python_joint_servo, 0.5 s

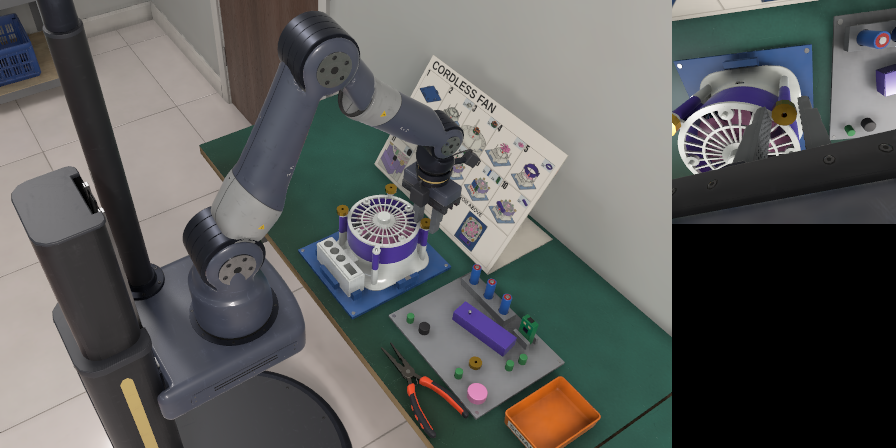R joints 5 35 95 0 51 166, 482 -34 124, 0 0 -100, 17 -99 0, 31. Torso joints 468. Base. Camera -215 -755 1128, 38 58 -72, 84 -55 1
arm.servo_j([0.083, 0.605, 1.653, 0.002, 0.883, 2.889])
arm.gripper.move(0.031)
torso.move(0.468)
base.move(0.000, 0.000, 0.000)

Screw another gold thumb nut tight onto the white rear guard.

arm.servo_j([0.085, 0.609, 1.651, 0.000, 0.883, 2.290])
